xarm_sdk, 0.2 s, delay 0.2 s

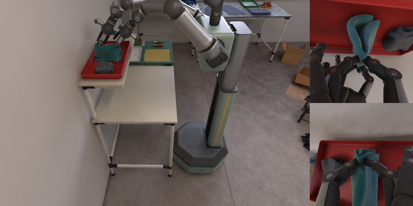R 788 12 449, 55 31 -77, 18 -95 -25, 4, tips 0 -12 144, 23 89 140, 0 10 146, -23 86 142. L 681 9 447, 67 6 -74, -3 100 5, 2, tips 0 12 143, 23 -78 145, 0 -8 146, -23 -77 145. Base. Camera 367 1243 1039, 4 -74 -67, -100 -3 -2
right.set_servo_cartesian([788.4, 11.9, 449.2, -162.0, -35.7, 0.2])
right.set_gripper_position(28)
right.move_thumb(0.0, -12.1, 144.0)
right.move_index(23.0, 88.8, 140.1)
right.move_middle(0.0, 9.7, 145.8)
right.move_ring(-23.0, 86.4, 141.8)
left.set_servo_cartesian([680.9, 8.8, 447.0, 176.5, 42.5, 179.6])
left.set_gripper_position(16)
left.move_thumb(0.0, 12.1, 142.8)
left.move_index(23.0, -77.6, 145.2)
left.move_middle(0.0, -7.9, 145.6)
left.move_ring(-23.0, -77.1, 145.2)
base.move(0.0, 0.0, 0.0)

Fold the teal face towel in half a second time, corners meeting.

right.set_servo_cartesian([788.6, -10.4, 426.0, -170.6, -34.2, 0.5])
right.set_gripper_position(0)
right.move_thumb(0.0, 9.9, 131.9)
right.move_index(23.0, 89.4, 140.3)
right.move_middle(0.0, -24.7, 123.7)
right.move_ring(-23.0, 89.4, 139.4)
left.set_servo_cartesian([680.5, -14.1, 424.0, 184.7, 41.1, 179.8])
left.set_gripper_position(0)
left.move_thumb(0.0, -7.3, 133.1)
left.move_index(23.0, -78.1, 144.9)
left.move_middle(0.0, 25.1, 124.4)
left.move_ring(-23.0, -77.8, 145.2)
base.move(0.0, -0.1, 0.0)
